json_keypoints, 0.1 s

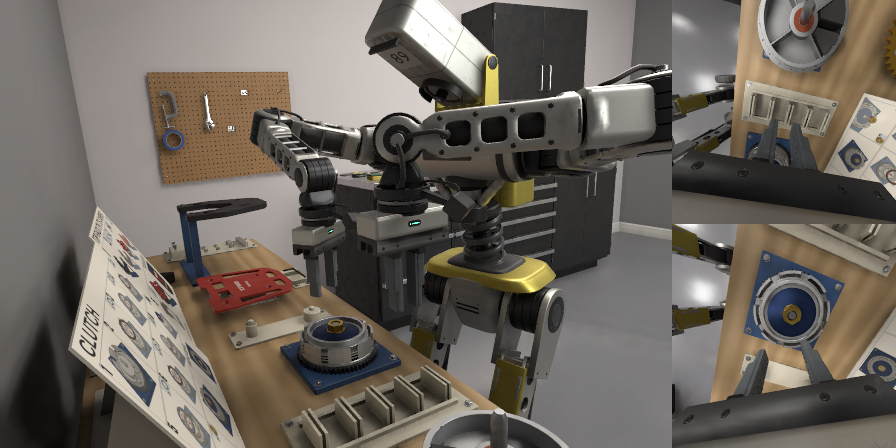R 400 -77 128, 0 0 -100, 95 31 0, 46. L 468 181 190, 0 0 -100, 97 -25 0, 18. Base. Camera 881 531 416, -64 -74 -22, -75 66 -7
{"right": {"points": [399.8, -77.5, 247.9, 368.3, -87.1, 127.9, 431.2, -66.8, 127.9]}, "left": {"points": [467.8, 180.8, 310.4, 486.2, 176.1, 190.4, 449.3, 185.6, 190.4]}, "base": [0.0, 0.0, 0.000]}

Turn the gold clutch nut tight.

{"right": {"points": [389.7, -113.9, 270.9, 359.6, -128.9, 151.0, 419.1, -100.1, 150.8]}, "left": {"points": [467.7, 180.3, 310.6, 486.2, 175.8, 190.6, 449.3, 185.2, 190.6]}, "base": [0.1, 0.0, 0.000]}
